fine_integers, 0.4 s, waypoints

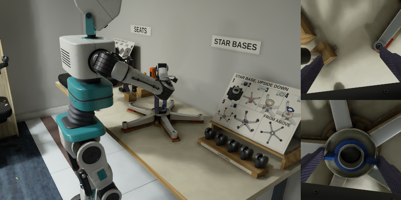R 478 -29 89, 0 0 -100, -83 -56 0, 119. L 398 279 171, 40 4 -92, -41 -89 -22, 128. Base. Camera -334 -1238 692, 49 80 -35, 86 -51 1
47832,-2852,8915,-27737,14713,16,11924,39845,27918,17068,-28693,6848,-5802,12800,0,0,0

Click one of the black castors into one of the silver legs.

47875,-2753,10607,-27514,15106,33,12188,39802,27845,17072,-28693,6848,-5804,12800,-26,1,-3
